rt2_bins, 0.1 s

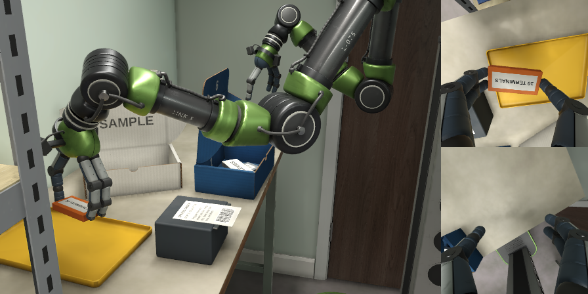R 422 -213 965, 17 -12 -98, -41 -91 4, 100, tips 0 -59 145, 12 58 147, -12 57 147. L 564 565 920, 1 15 -99, 96 -28 -3, 82, tips 0 50 145, 12 -50 147, -12 -50 147. Base. Camera 94 1165 1279, 30 -89 -33, -95 -32 0

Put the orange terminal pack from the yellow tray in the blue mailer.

0 128 128 128 128 128 128 53 128 128 128 128 128 128 128 128 128 115 113 131 134 132 126 118 128 128 128 128 128 128 128 128 128 128 128 128
